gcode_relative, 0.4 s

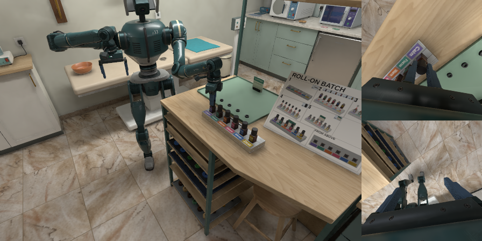R 366 -199 232, 0 0 -100, 0 -100 0, 110. L 576 285 96, 1 1 -100, -77 64 0, 24. Base. Camera 1470 -74 685, -79 16 -60, 22 97 -4

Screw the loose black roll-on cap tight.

T2 G91 G1 X0.2 Y-0.8 Z-0.8 A0.1 B-0.3 C-0.1 S39.0
